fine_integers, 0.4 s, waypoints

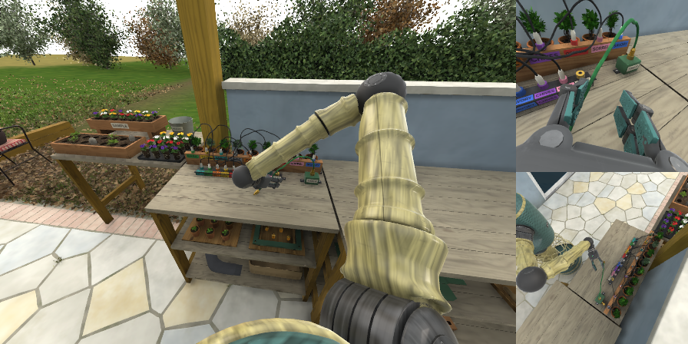R 620 -504 106, 19 -83 -53, -98 -13 -14, 56. Base. Head -36 35. Camera 121 -52 616, 66 -48 -57, -59 -81 0
62045,-50417,10633,17068,-16201,10912,5597,0,0,0,-6258,6105

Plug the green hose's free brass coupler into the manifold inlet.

66999,-42432,7918,15848,-19939,6932,5595,5,0,3,-6251,6105
